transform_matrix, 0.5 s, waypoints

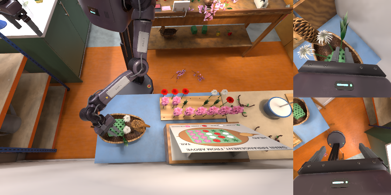R 401 -193 536, 0 0 -100, 0 -100 0, 110. L 635 278 163, 10 59 -80, 94 -33 -12, 17. Base. Camera 659 493 960, -34 -16 -92, -39 92 -2
right matrix: 1.000 -0.001 0.000 0.401 -0.001 -1.000 -0.004 -0.193 0.000 0.004 -1.000 0.536; gripper: 0.110
left matrix: 0.337 0.936 0.101 0.635 0.738 -0.329 0.588 0.278 0.584 -0.124 -0.802 0.163; gripper: 0.017
base: 0.000 0.000 0.000

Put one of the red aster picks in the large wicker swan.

right matrix: 1.000 -0.001 0.001 0.401 -0.001 -1.000 -0.005 -0.192 0.001 0.005 -1.000 0.536
left matrix: 0.381 0.689 0.617 0.598 0.660 -0.670 0.340 0.243 0.648 0.278 -0.710 0.162; gripper: 0.023
